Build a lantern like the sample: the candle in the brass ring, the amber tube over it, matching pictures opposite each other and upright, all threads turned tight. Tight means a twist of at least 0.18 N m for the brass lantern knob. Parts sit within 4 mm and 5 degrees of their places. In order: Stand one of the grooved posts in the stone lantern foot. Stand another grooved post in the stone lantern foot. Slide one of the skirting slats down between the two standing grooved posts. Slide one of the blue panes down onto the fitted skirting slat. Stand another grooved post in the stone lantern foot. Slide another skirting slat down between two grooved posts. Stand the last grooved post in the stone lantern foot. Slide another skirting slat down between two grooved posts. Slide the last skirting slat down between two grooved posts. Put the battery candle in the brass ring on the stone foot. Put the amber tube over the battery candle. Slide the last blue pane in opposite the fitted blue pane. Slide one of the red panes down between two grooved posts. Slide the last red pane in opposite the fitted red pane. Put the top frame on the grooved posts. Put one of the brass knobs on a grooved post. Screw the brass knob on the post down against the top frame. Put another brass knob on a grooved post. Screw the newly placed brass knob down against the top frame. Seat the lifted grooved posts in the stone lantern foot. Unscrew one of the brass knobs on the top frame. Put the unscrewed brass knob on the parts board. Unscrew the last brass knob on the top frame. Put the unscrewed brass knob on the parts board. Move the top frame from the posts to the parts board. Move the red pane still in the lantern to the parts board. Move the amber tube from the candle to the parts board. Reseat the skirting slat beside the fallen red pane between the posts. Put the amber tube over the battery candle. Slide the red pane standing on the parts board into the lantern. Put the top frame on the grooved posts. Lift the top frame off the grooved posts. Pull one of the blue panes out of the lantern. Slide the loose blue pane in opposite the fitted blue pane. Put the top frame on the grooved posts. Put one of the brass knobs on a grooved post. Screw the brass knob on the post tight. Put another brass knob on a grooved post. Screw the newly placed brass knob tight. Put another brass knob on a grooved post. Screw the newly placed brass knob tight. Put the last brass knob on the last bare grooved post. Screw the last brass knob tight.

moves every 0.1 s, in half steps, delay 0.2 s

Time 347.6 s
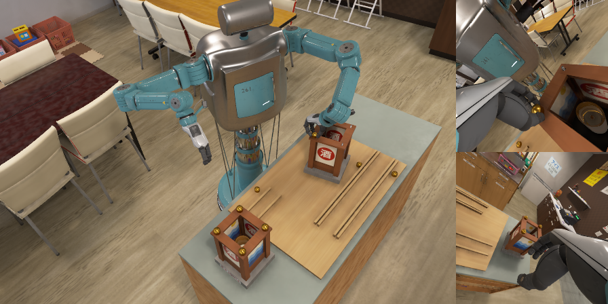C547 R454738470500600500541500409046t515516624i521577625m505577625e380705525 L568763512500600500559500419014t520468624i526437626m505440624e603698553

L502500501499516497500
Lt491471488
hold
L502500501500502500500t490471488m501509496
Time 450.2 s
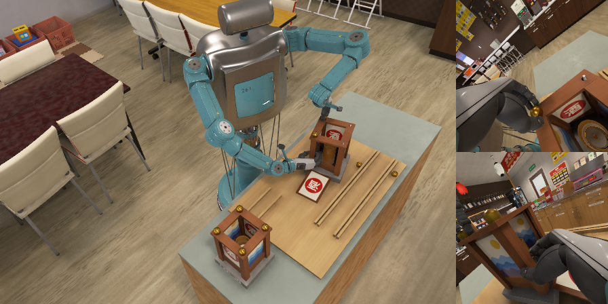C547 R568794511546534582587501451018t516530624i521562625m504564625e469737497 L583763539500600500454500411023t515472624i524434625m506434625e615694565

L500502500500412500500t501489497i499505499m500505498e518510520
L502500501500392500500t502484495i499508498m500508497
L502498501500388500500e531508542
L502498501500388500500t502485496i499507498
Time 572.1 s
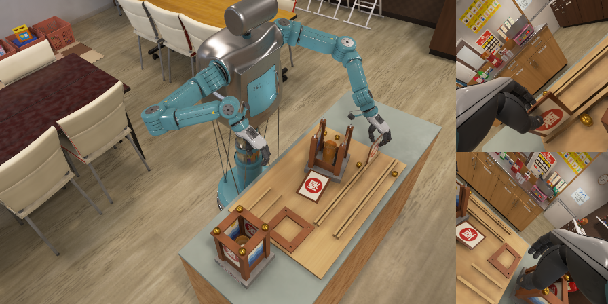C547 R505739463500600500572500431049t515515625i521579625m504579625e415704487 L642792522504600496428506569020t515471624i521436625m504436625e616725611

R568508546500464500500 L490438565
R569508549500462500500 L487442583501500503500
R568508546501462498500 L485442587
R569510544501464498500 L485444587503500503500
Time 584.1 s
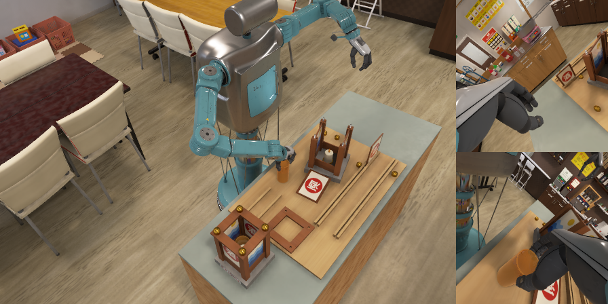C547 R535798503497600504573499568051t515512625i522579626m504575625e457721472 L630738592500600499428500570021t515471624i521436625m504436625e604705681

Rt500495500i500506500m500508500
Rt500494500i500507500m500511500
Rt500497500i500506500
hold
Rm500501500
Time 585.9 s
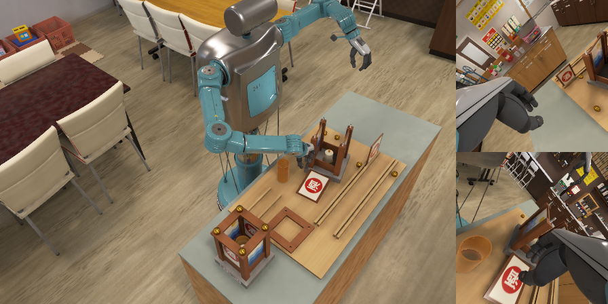C547 R558783491507600495567499574027t515524625i522566626m504566626e470717471 L630738592500600500428500570021t515471624i521436625m504436625e604705681

R587500541492494493500t500502500e579504524
R583504541492496493500t500506499i500497500m500498500e574506529
R577512539494496493500t500503500i500501500m499500500e567512533
R552532527496496494500i500501500e549522528
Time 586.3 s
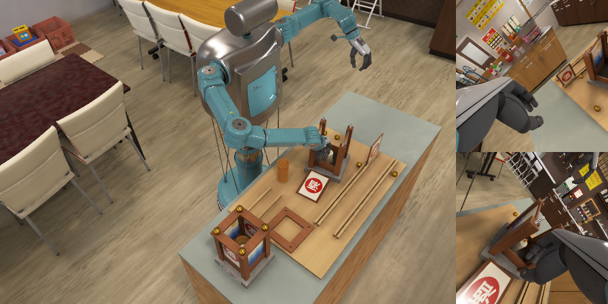C547 R575784498511599491564500577021t515527625i521563626m504564626e488718476 L630738592500600500428500570021t515471624i521436625m504436625e604705681

R527544513t500499500m500501500
R509532504
hold
hold
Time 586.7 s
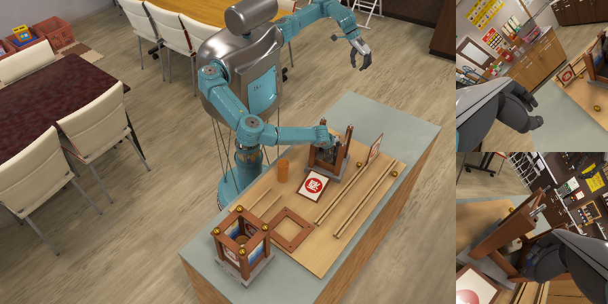C547 R587790503515598488562500578018t515531624i521563626m504563625e499722482 L630738592500600500428500570021t515471624i521436625m504436625e604705681

hold
hold
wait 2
R500516500
R500532500500498500500
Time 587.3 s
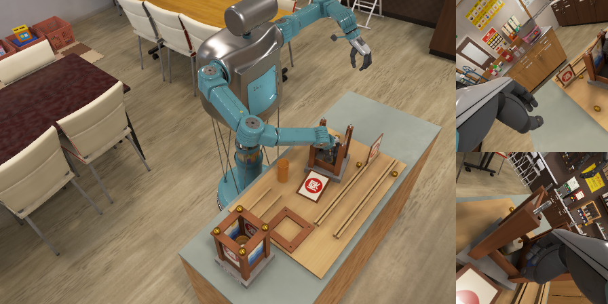C547 R587791504515598488562500578018t515530624i521563626m504563625e499723482 L630738592500600499428500570021t515471624i521436625m504436625e604705681

R502536501
R502534501
R499534502
R497534501
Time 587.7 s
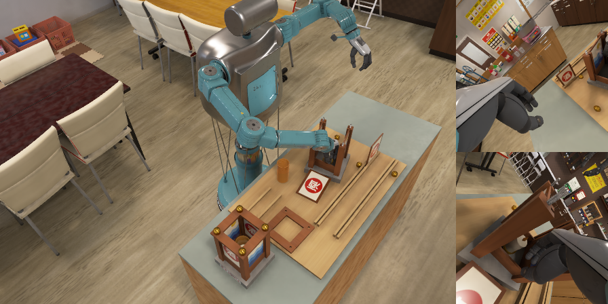C547 R587796503515598489561500579018t515530624i521563626m504563625e500726483 L630738592500600499428500570021t515471624i521436625m504436625e604705681

R500534500
R501532498
R500520500
hold
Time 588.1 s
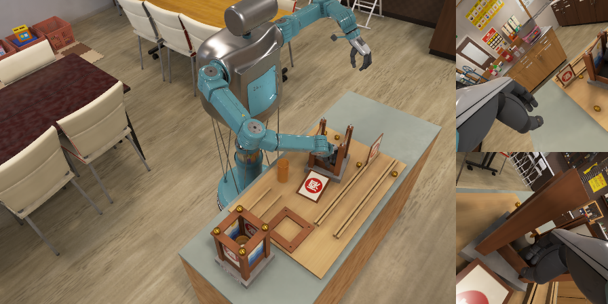C547 R587803504515598489561500579018t515530624i521563626m504563625e501731485 L630738592500600499428500570021t515471624i521436625m504436625e604705681

hold
Rt500503500i500496500m500497500
Rt500505500i500494500m500495500
Ri500494500m500495500
Rt500504500i500494500m500495500
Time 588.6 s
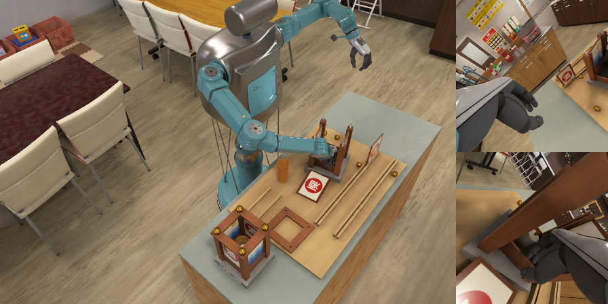C547 R587806504515598489561500579018t515530624i521563626m504563625e501733486 L630738592500600499428500570021t515471624i521436625m504436625e604705681

Rt500504500i500494500m500495500
Rt500504500i500494500m500495500
Rt500504500i500499499m500494500
Rt500501500i499496499m500499500
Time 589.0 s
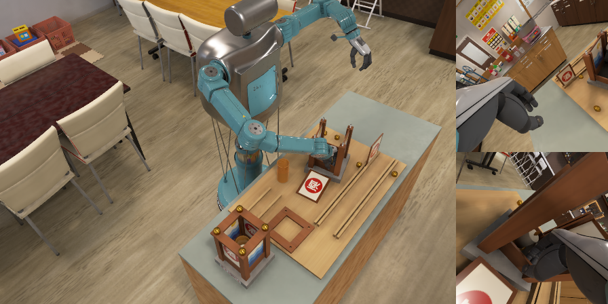C547 R587806504515598488561500579005t515536624i521556626m504557626e501733486 L630738592500600499428500570021t515471624i521436625m504436625e604705681

Rt500506497i499493497m500498498
Rt501512495i499489496m500496497
Rt501516494i499488495m500495497
hold
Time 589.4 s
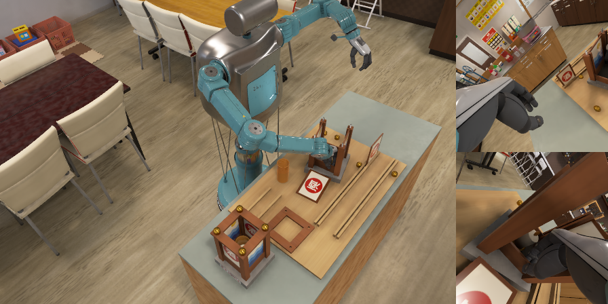C547 R587806504515598489561500579002t515537625i521554626m504555626e501733486 L630738592500600499428500570021t515471624i521436625m504436625e604705681

Rt501514495
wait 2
R500488500
R500474500
R500460500e497468486
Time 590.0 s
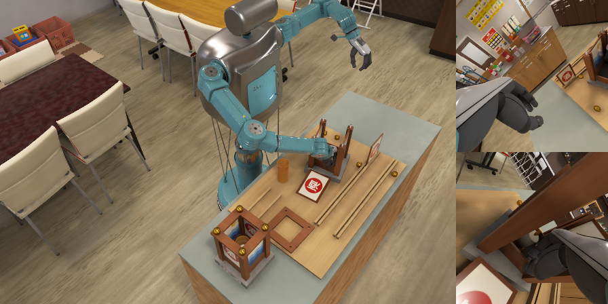C547 R587806504515598489561500579000t515538624i521553626m504554625e501733486 L630738592500600499428500570021t515471624i521436625m504436625e604705681

R500450500
R500440500
R500432500
R500430500
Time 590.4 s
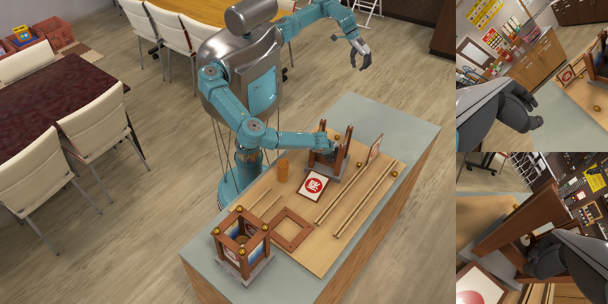C547 R587796504515598488561500579000t515538624i521553626m504554625e500727484 L630738592500600499428500570021t515471624i521436625m504436625e604705681

R500430500
R500430500e495456490
R500430500e495454491
R500430500e494458493
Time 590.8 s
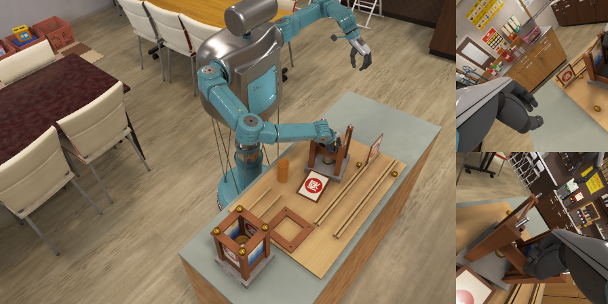C547 R587781504515598488561500579000t515538624i521553626m504554625e498720481 L630738592500600499428500570021t515471624i521436625m504436625e604705681

R500432500
R500430500
R500430500
R500432500
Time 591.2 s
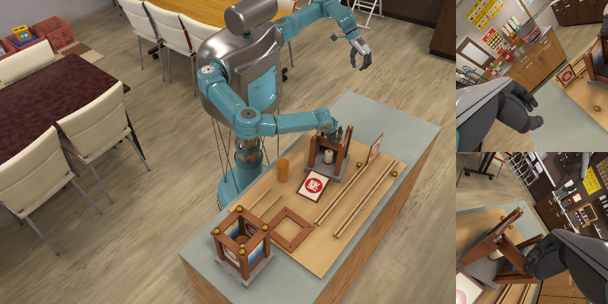C547 R587767503515598488561500579000t515538624i521553626m504554625e497711479 L630738592500600499428500570021t515471624i521436625m504436625e604705681

R500440500
R500464500e502478501
Re502488501
R500500500
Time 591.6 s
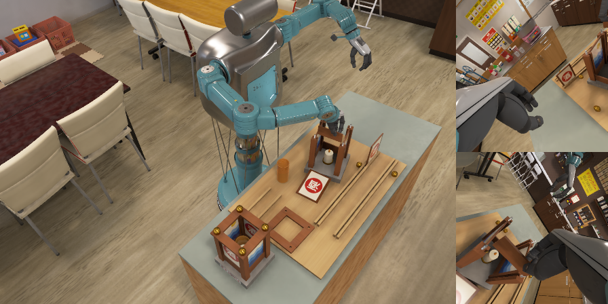C547 R587753504515598488561500579000t515538624i521553626m504554625e497704479 L630738592500600499428500570021t515471624i521436625m504436625e604705681

hold
R500500500
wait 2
R501502498503492499500
R499502497504482500500
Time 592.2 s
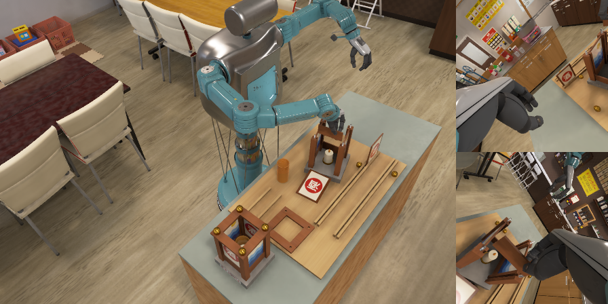C547 R587753504515598488561500579000t515538624i521553626m504554625e497702479 L630738592500600499428500570021t515471624i521436625m504436625e604705681

R497508497504480500500
R497514497504484500500
R499522497
R501526498
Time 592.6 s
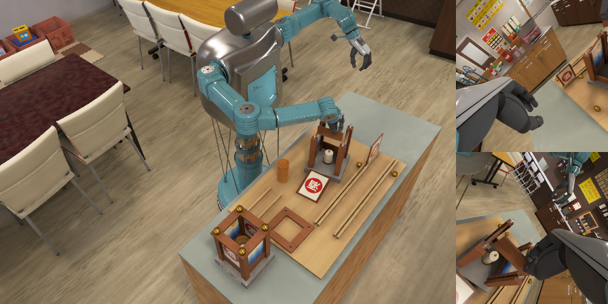C547 R587753503516598492553498584000t515538624i521553626m504554625e498705479 L630738592500600499428500570021t515471624i521436625m504436625e604705681

R500518500
hold
hold
R500500500
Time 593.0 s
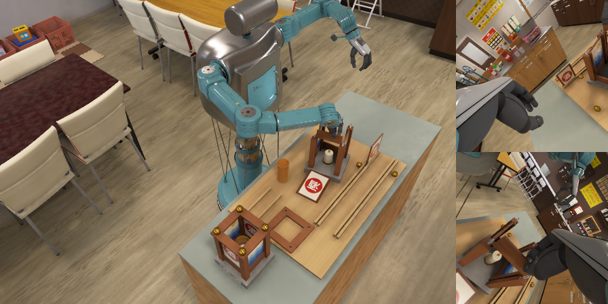C547 R587758503517598494550496586000t515538624i521553626m504554625e499709480 L630738592500600499428500570021t515471624i521436625m504436625e604705681

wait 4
R500502500
R500506500
R500510500
R500510500
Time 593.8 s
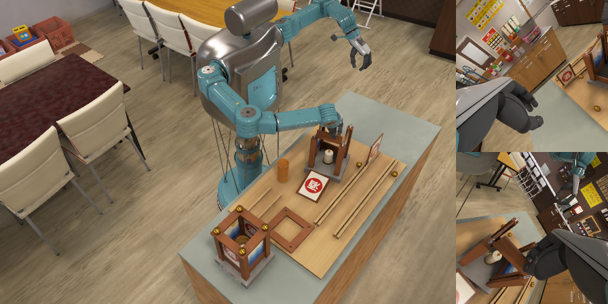C547 R587758503517598494551497586000t515538624i521553626m504554625e499709480 L630738592500600499428500570021t515471624i521436625m504436625e604705681

R500510500
R500508500
hold
hold
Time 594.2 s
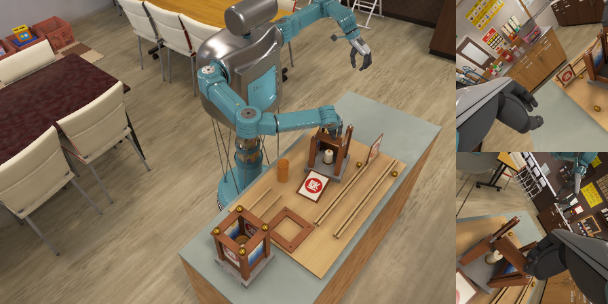C547 R587760503517598494551497586000t515538624i521553626m504554625e499710480 L630738592500600499428500570021t515471624i521436625m504436625e604705681

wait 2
R500530500
R500562500e503526503
R500582500e504536506
R500584500e503542508
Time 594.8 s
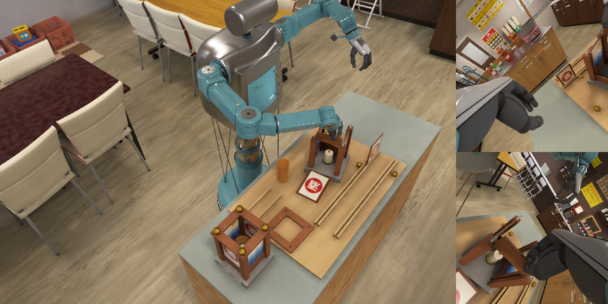C547 R587763503517598494551497586000t515538624i521553626m504554625e499711480 L630738592500600499428500570021t515471624i521436625m504436625e604705681

R499588502e502548512
R500586500e508548514
R500586500e508548518
R500586500e509546521
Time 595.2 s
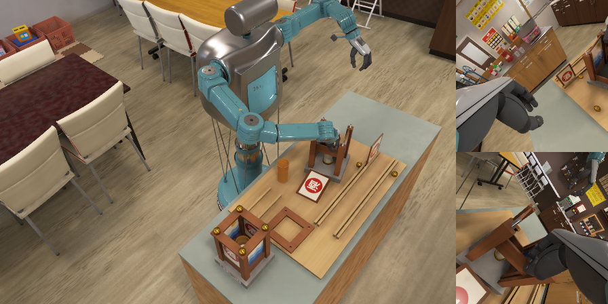C547 R587781503517598494551496586000t515538624i521553626m504554625e500720482 L630738592500600499428500570021t515471624i521436625m504436625e604705681

R500574500
R500560500
R500544500
R500534500
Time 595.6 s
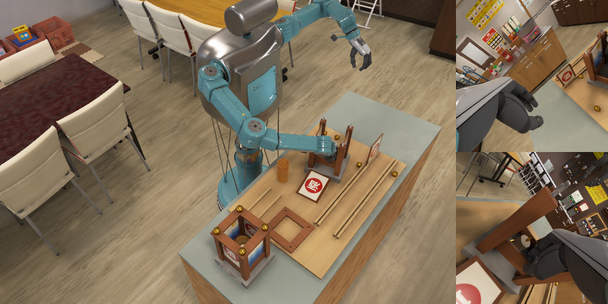C547 R587798503517598494551496586000t515538624i521553626m504554625e502730486 L630738592500600499428500570021t515471624i521436625m504436625e604705681

R500520500
hold
R500502500498500499500
hold
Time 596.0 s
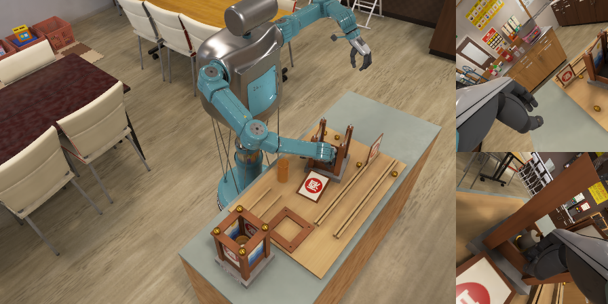C547 R587806503517598494550496586000t515538624i521553626m504554625e503735489 L630738592500600499428500570021t515471624i521436625m504436625e604705681

hold
Rt501511496i499492497m500496498
Rt500504499i500497499m500499499
Rt500499500i500501500m500501500
Rt500499500i500501500m500501500
Rt500498500i500502500m500502500
Rt500498500i500502500m500503500
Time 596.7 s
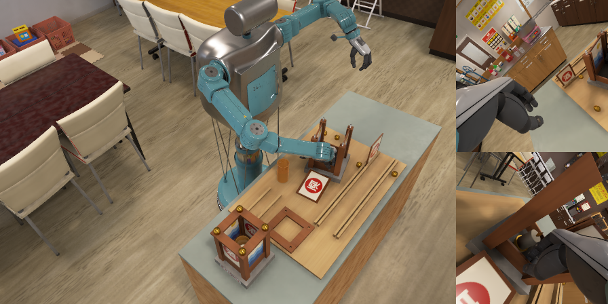C547 R587806503517598494550497586002t515537624i521554626m504555625e503735488 L630738592500600499428500570021t515471624i521436625m504436625e604705681

Rt500494500i500508500m500507500
hold
Rt501497500
hold
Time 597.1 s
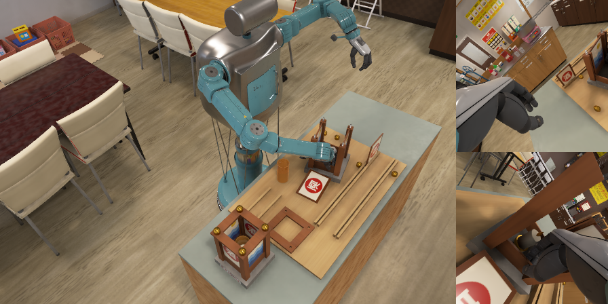C547 R587806503517598494550497586009t514534624i521557626m504558625e503735489 L630738592500600499428500570021t515471624i521436625m504436625e604705681

hold
hold
R499466497 L479516488501514498500t500499500i500501500m500501500
R493436495502504501500 L458532475501528496500t501496499i500502499m500502499
R474432485502518501500e454450454 L449540467501534496500t500499500i500501500m500501500
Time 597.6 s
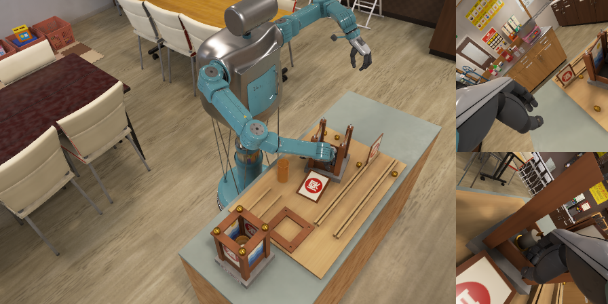C547 R587806503517598494550497586017t515531624i521562626m504562625e503735489 L630738592500600499428500570021t515471624i521436625m504436625e604705681

R451446477504530501500e431450445 L447542464500534496500t501496499i500503499m500502499
R442452473504536501500e421452450 L450542463500536496500t501490498i500506499m500503499
R440456472506536502500e424452459 L453542462500536496500t502484495i500510497m500505498
R442456473506538502500 L457542462500536496500t500504501i500497501m500499501
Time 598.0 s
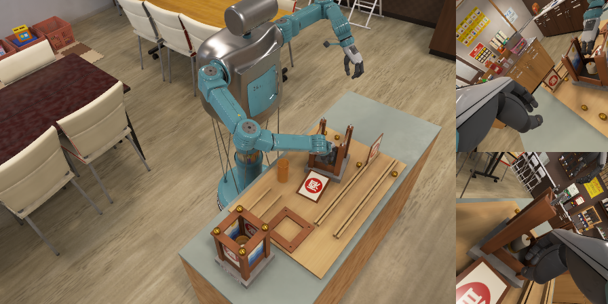C547 R581793500516598492560496580017t515531624i521563626m504562625e494726480 L621746586503600500446502584017t515469624i521438625m504437625e606706679

R440460472506538502500 L460540459500536496500
R442458473506538500500 L462540455501536496500
R443458471506538500500 L464540454501536496500e528504457
R443458471506536502500 L470538452500534496500m500499500e526504455
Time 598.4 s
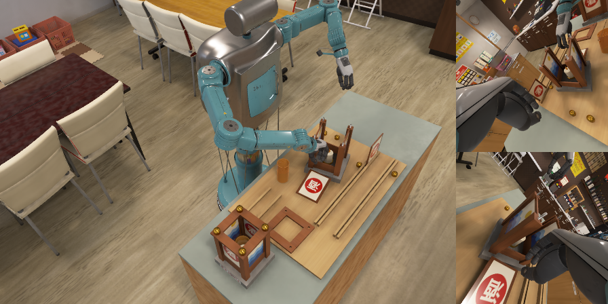C547 R568784494513599491580495560017t515531624i521563626m504562625e477715472 L611755577506600499470503595012t516465623i521439625m504438625e610707674

R440458472505536504500 L474538451500534496500e526504446
R440458472506538502500 L477538448500536496500e525510443
R443458471504538501500 L481536443500536496500
R443458471504538501500 L487536439500536496500
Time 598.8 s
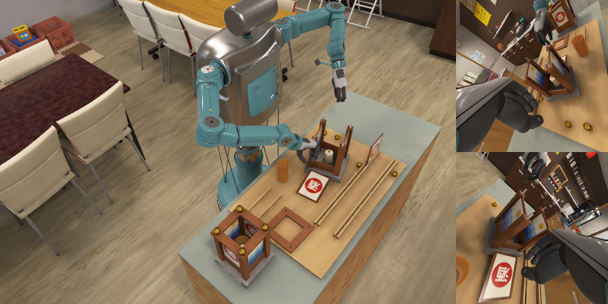C547 R556775488510599492593494536017t515531624i521563626m504562625e462707470 L605763567509600498496503600018t515470624i521437625m504437625e615708663

R443456471506538502500 L492536439500536496500
R441456470506538502500 L495534436500534496500
R441458470505538504500 L498534433500534496500
R441458470504538501500 L501534432500536494500
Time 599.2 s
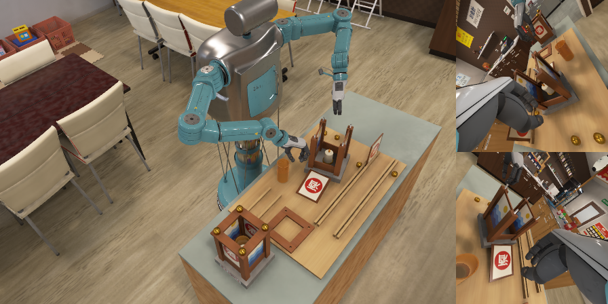C547 R543766482507599493599493508017t515531624i521563626m504562625e446704472 L602771554511599495523502597019t515470624i521437625m504437625e620711649

R443458471504538501500 L500534434500536494500
R443458471504536501500 L500540435500534496500
R443458471506536502500 L500546440498532495500
R441458470506538502500 L500552457500522496500
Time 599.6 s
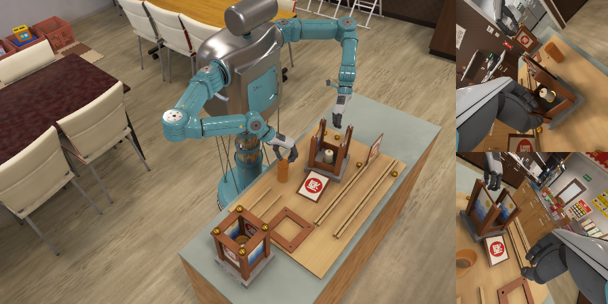C547 R530757476504600494598495480017t515531624i521563626m504562625e432703477 L602779540513599492547500588019t515470624i521437625m504437625e622714632

R441458470503538503500 L500552478499512497500
R441458470503536503500 L500534494e495514485
R442458473504536501500
R446460474504536501500 L500500500
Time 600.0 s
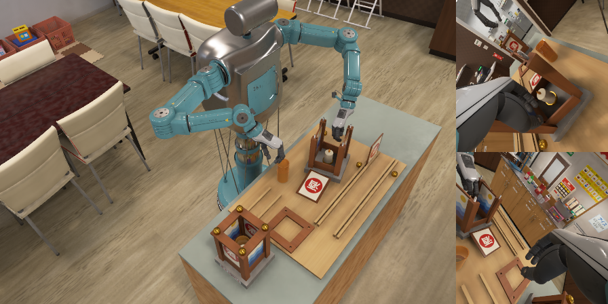C547 R518748469502600496588497453017t515531624i521563626m504562625e422704482 L601789530514599490561500579019t515470624i521437625m504437625e620721620

R452466475503532503500 L500500500
R470478484503518503500
R490492494502506501500
hold
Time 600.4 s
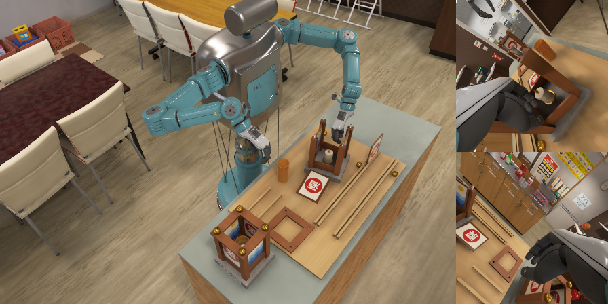C547 R507740464501600499575499434017t515531624i521563626m504562625e416704486 L601791530514598489562500579019t515470624i521437625m504437625e620721620

hold
hold
L500522500500504500500
L500544500
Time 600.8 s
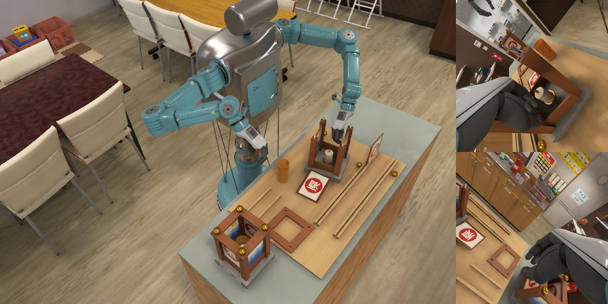C547 R505738463500600500572500430017t515531624i521563626m504562625e415704487 L602791530514598489562500579019t515470624i521437625m504437625e620721620

L500554500502504501500
L501552498
L500546500500500500500
L499536502
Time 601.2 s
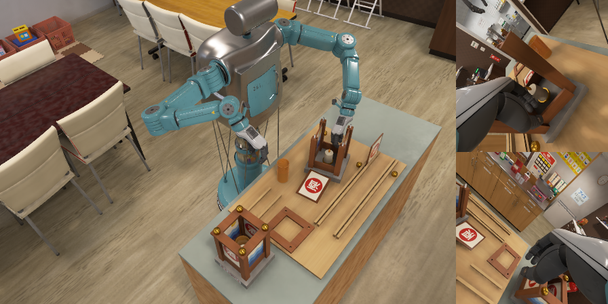C547 R505738463500600500572500430017t515531624i521563626m504562625e415704487 L602800530513599490564499577019t515470624i521437625m504437625e618725619

L500520500
hold
hold
Lt500498500i500502500m500503500
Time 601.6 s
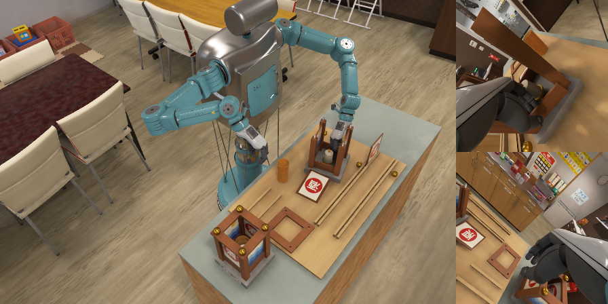C547 R505738463500600500572500430017t515531624i521563626m504562625e415704487 L602806530513599489563500577019t515470624i521437625m504437625e617730617

Lt500496500i500504500m500505500
Li500504500m500505500
Lt500496500i500505500m500505500
Lt499497500i500505500m500505500
Lt499497500i500505500m500505500
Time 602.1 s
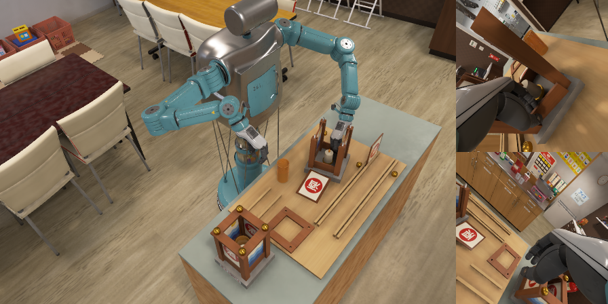C547 R505738463500600500572500430017t515531624i521563626m504562625e415704487 L602806530514599489564500577011t516467624i521440625m504441625e617730617

Lt500497500i500505500m500505500
Lt500496500i500505500m500505500
Lt500499499i500501499m500501499
Lt501493498i500504498m500503498
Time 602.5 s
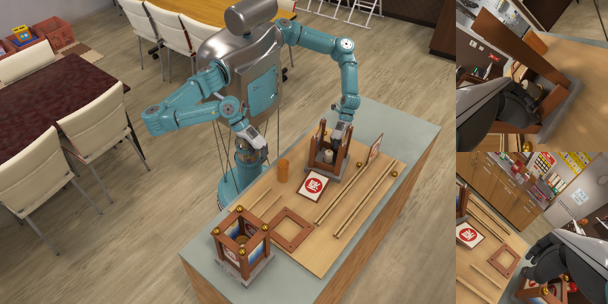C547 R505738463500600500572500430017t515531624i521563626m504562625e415704487 L602806530514599489564500577003t515464624i521446626m504446626e617730617

Lt502487495i500507496m500504497
Lt502485494i499508496m500505497
Lt501485495i499509497
Li499509497m501506498
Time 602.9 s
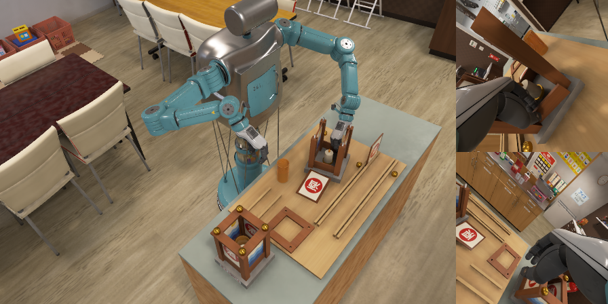C547 R505738463500600500572500430017t515531624i521563626m504562625e415704487 L602806530514599489564500577001t515463624i521447625m504447625e617730617

Lt501487496
hold
hold
L500488500
